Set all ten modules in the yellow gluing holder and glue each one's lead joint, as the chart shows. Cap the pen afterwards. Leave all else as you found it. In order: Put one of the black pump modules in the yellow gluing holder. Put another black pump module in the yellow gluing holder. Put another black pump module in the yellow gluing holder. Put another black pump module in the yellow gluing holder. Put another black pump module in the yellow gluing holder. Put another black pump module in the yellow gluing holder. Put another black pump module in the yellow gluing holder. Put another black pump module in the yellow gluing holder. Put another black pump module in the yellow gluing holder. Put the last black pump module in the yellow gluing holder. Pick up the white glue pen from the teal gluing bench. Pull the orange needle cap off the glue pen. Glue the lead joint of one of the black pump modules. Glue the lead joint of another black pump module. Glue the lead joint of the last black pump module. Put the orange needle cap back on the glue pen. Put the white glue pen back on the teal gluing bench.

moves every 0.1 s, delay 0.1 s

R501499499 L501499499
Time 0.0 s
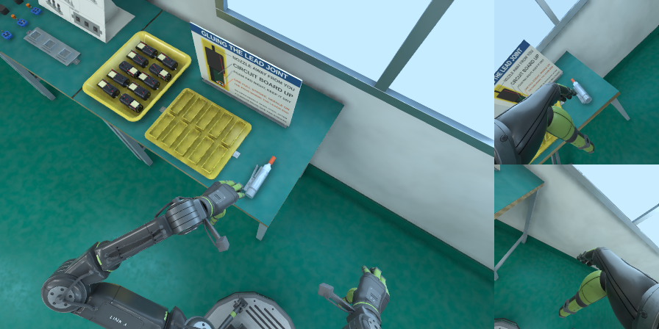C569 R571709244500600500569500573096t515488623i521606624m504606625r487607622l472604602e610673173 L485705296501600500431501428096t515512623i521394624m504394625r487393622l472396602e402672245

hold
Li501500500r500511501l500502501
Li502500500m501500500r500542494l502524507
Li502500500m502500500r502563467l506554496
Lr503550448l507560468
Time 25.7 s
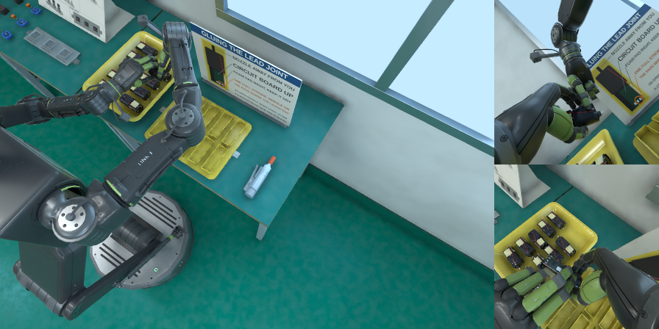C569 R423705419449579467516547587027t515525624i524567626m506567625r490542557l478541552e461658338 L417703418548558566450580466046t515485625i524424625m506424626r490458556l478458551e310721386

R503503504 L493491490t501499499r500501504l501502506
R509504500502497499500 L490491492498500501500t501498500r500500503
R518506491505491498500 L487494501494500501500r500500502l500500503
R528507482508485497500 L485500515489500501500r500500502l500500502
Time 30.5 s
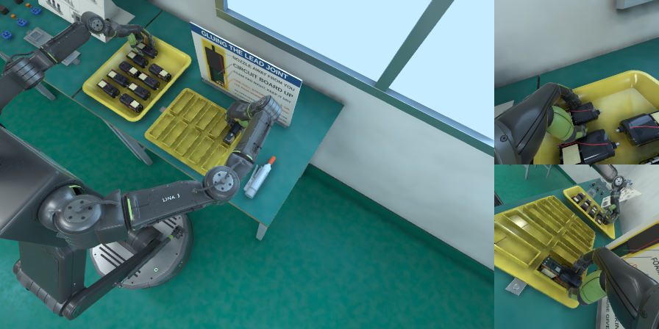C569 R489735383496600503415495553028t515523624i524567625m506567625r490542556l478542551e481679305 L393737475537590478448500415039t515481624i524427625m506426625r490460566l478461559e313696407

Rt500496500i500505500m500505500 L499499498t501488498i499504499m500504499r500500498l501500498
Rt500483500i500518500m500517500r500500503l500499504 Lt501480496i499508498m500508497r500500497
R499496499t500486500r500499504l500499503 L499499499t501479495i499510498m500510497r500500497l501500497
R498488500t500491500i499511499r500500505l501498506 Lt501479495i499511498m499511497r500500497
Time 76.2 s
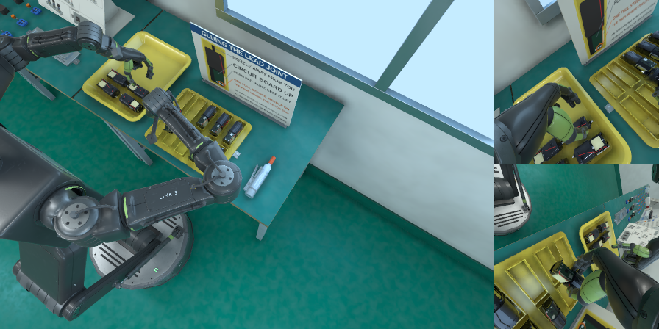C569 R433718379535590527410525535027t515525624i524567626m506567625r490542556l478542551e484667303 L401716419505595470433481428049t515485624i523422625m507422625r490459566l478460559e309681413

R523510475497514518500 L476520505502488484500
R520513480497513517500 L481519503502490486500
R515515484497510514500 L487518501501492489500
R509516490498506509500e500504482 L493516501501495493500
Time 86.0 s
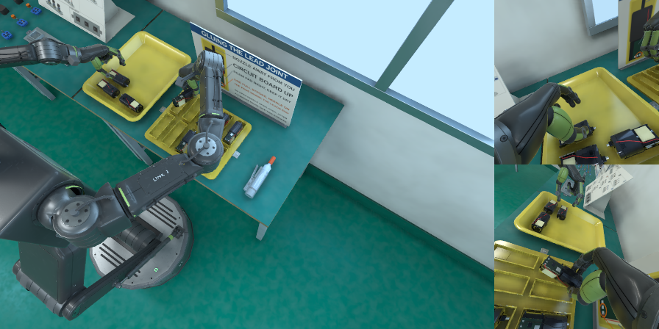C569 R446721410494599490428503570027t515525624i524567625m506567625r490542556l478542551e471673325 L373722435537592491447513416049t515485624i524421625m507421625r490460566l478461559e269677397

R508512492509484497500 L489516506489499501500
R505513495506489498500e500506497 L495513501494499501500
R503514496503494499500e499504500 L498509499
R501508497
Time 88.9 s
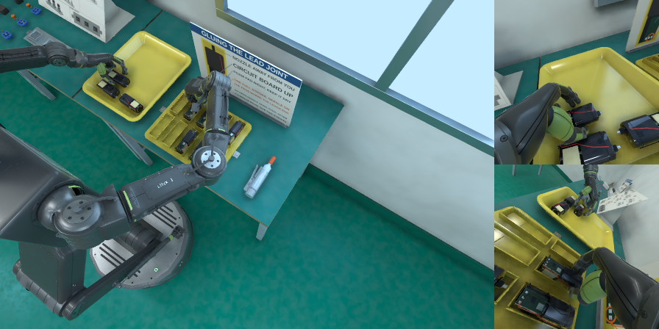C569 R450735408497600505417494555027t514525624i523566626m506567625r490542556l478542551e473682319 L370738439537590478448500415049t515485624i524421625m507421625r490460566l478461559e270680397

R500498498t501500500i500499500m500499500 Lt500494499i500502500m499502500
R500497498t500498500i500502500m500502500 Lt501487498i499505500m500505499r500499498l501499498
Rt500497500i500504500m500504500 Lt501480495i499508498m500508497r500500497
Rt500491500i500513500m500511500r500499502l500499501 Lt501481496i499511498m500510497r500500497l501500497
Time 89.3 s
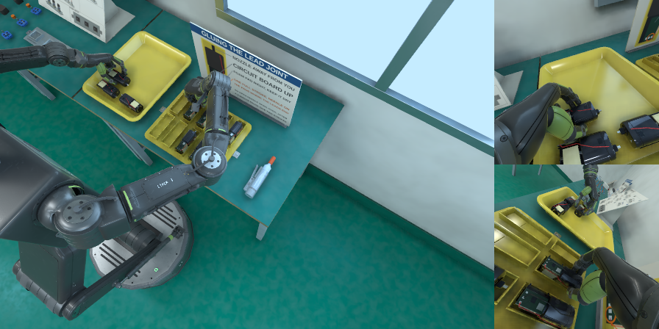C569 R450735408497600505417494556030t514522625i523567626m506567626r490542556l478542551e473682319 L370738438537590478448500415039t515479624i524425625m506425625r490460565l479461559e270680397

Rt500485500i500518500m500517500r500497503l500498505 Lt501482496i499512498m500511497r500500497l500500498
R500493499t501488500r500499506l500499504 Lt502481496r500500497l500500498
R500483500i500506500r500499504l500499503 Lr500500497l500500498
R499478501498503501500r500500503l501499504 L500494499t502480495r500500497l501499498
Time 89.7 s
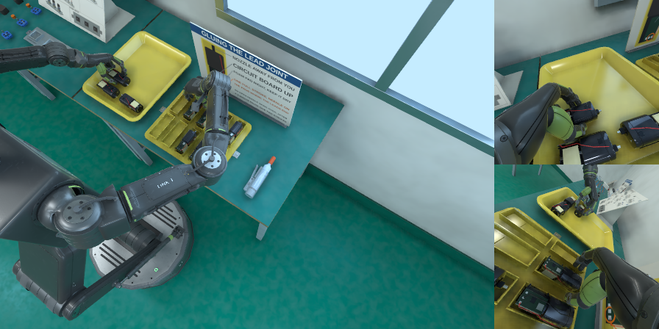C569 R450734408497600505417494555060t514510625i523584626m506584626r490540560l478540554e473681319 L370738439537590478448500415037t515478624i524427625m507427625r490460561l479460556e270680397

R499479501495508502500r500500502l501499504 L501487499
R497480502492513503500r500500502 L503479498502500500500r500499497l500499498
R495478505490518504500i500500499r500500502 L505474496504500500500
R493476507489520504500r500500502l500500501e497482512 L510471494509501500500
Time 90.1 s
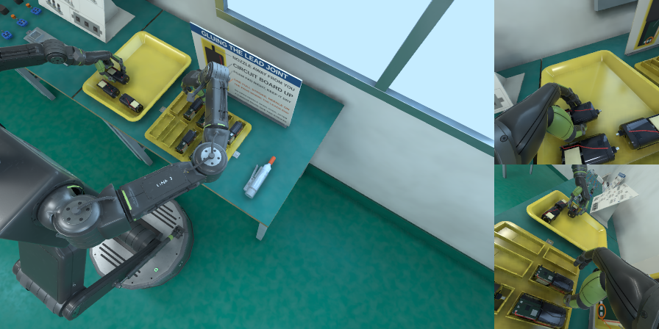C569 R449725408495600499424497564063t515507625i523585626m506586625r490540564l479539559e474677320 L370734438537590479448501415037t515478624i524427625m507427625r490460558l479459553e270679397

R491476508488521504500r500500502e495481514 L516470490515501499500r500499499l500499498
R490478510488521505500e492483516 L523471486519501498500
R489480511488521505500e490484517 L530475483521501498500
R488480511488521505500e489484517 L536479482522502498500r499499499e522520509
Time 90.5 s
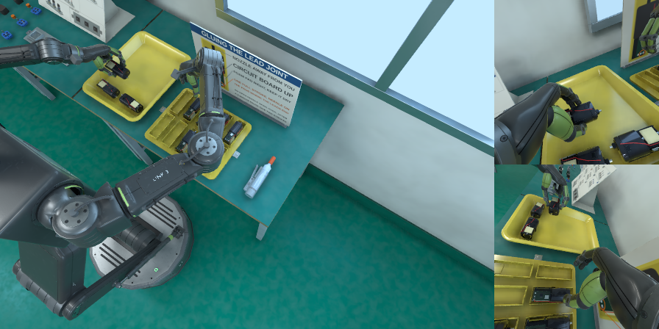C569 R445715412485598484446506584063t515507625i523585625m506586625r490540566l478539559e472669325 L376722436538592497448519417037t515478624i524427625m507427625r490459557l478458551e270679398

R488481511487521505500 L538482481523502497500e528525509
R488480511487521505500 L538483481524501497500e533530507
R488480510488521504500 L538484480523501497500e537531505
R488480510488521504500 L538484480523501497500e539530503
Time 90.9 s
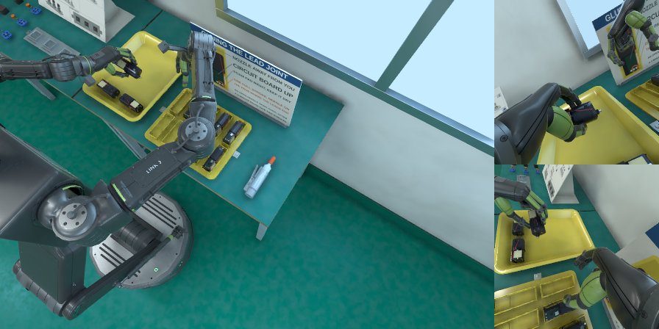C569 R439707417471591472473521594063t515507625i523585625m506586625r490540566l479539560e467663332 L392714429541587526447547429037t515478624i524427625m507427625r490458556l478458551e282689401

R487481510488521504500 L537485481523501498500e541528501
R487483509488519504500 L536486482522501498500e539525499
R486485508490518504500 L533487483521501498500e536521497
R486491505492514503500 L528489485518501498500e530516497
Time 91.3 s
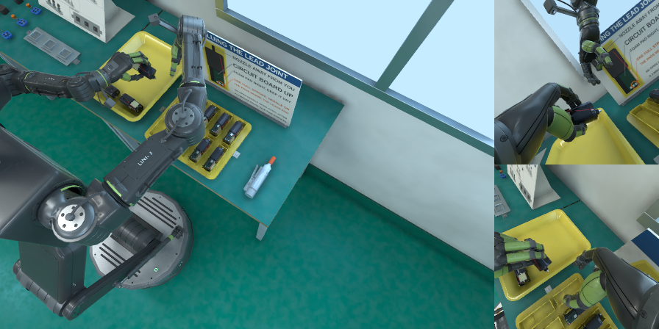C569 R433699421456583467500537593063t515507625i523585625m506586625r490540566l479539560e460657338 L408707423545573552448569449037t515478624i524427625m507427625r490458556l478458551e299701401

R486499500495508502500 L522491488514501498500e523511497
R490503497 L514493492509501499500
hold
R499500498500500500500
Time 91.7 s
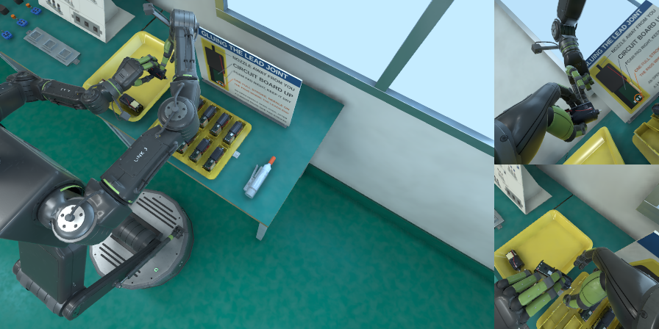C569 R427698423449579466512545588063t515507625i523585625m506586625r490540566l479539560e457655340 L417703419547559566450579465037t515478624i524427625m507427625r490458556l478458551e309706400

L500499499
hold
L500499499
hold
L499499500
hold
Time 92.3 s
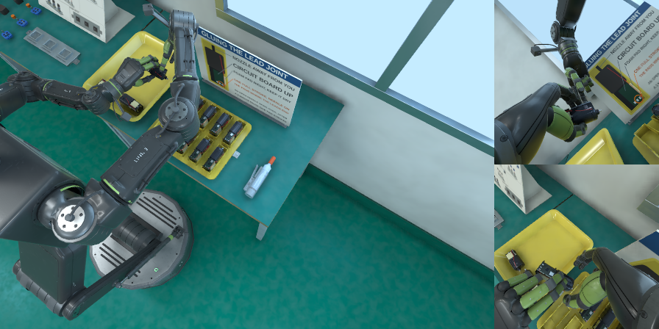C569 R427698423449579466512545588063t515507625i523585625m506586625r490540566l479539560e457655340 L418703419547559566450579465037t515478624i524427625m507427625r490458556l478458551e309706400

hold
hold
R496504496t500511500i500487500m500488500
R491510493500500499500
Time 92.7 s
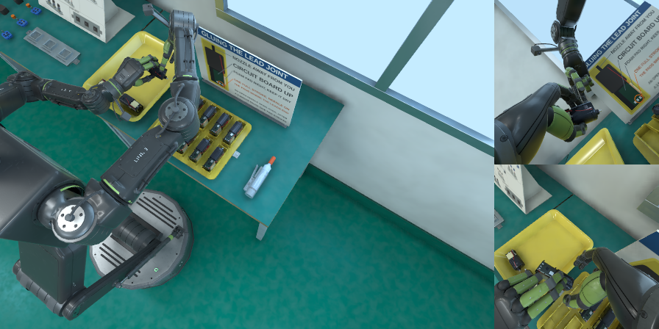C569 R427699423449579466512545588062t515508625i523585625m506585625r490540566l479539560e457655340 L418703419547559566450579465037t515478624i524427625m507427625r490458556l478458551e309706400

R489513492t500511500i500488500m500488500
R491511493t500510500i500489500m500488500
R494508495500499500500t500510500i500496500m500494500 L500499499
R497504497t500505500i500495500m500494500
